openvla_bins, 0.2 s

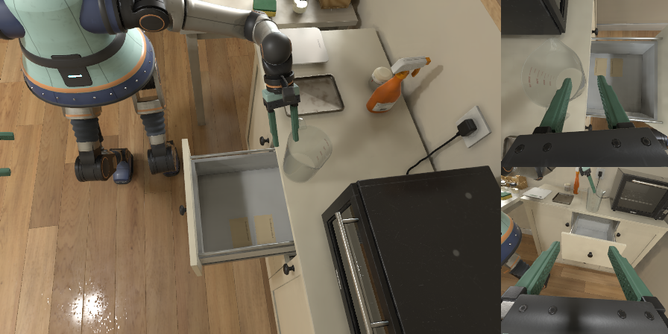R -523 -29 694, 89 -2 45, 24 86 -45, 80. L 91 -72 838, 15 82 55, -96 27 -13, 42. Camera 1104, 7 -42 -90

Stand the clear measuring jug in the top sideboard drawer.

128 128 128 128 128 128 255 132 144 137 128 128 128 122
